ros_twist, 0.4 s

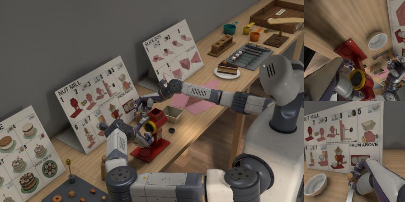R 748 -212 895, 4 72 -70, 100 -7 -2, 14, tips 16 32 124, 24 63 125, 6 60 125, -10 43 56, -22 42 51. L 589 -66 974, -1 -100 1, 17 1 99, 78, tips 15 -1 125, 24 -93 126, 6 -94 126, -10 -40 66, -21 -39 59. Base. Camera -162 987 1956, 48 -69 -55, -82 -58 1

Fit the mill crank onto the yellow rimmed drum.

right_twist: {linear: {x: 0.000, y: -0.001, z: 0.005}, angular: {x: 0.00, y: 0.00, z: 0.00}}
right_gripper: {position: 0.022}
right_thumb: {thumb_x: -0.006, thumb_y: -0.070, thumb_z: 0.024}
right_index: {index_x: 0.006, index_y: 0.044, index_z: 0.012}
right_middle: {middle_x: 0.001, middle_y: 0.035, middle_z: 0.011}
right_ring: {ring_x: 0.000, ring_y: 0.000, ring_z: 0.000}
right_little: {little_x: 0.000, little_y: 0.000, little_z: 0.000}
left_twist: {linear: {x: 0.000, y: -0.002, z: 0.001}, angular: {x: 0.00, y: 0.00, z: 0.00}}
left_gripper: {position: 0.042}
left_thumb: {thumb_x: 0.000, thumb_y: -0.038, thumb_z: 0.000}
left_index: {index_x: 0.000, index_y: 0.032, index_z: 0.000}
left_middle: {middle_x: 0.000, middle_y: 0.034, middle_z: 0.000}
left_ring: {ring_x: 0.000, ring_y: 0.000, ring_z: 0.000}
left_little: {little_x: 0.000, little_y: 0.000, little_z: 0.000}
cmd_vel: {linear: {x: 0.000, y: 0.000}, angular: {z: 0.000}}
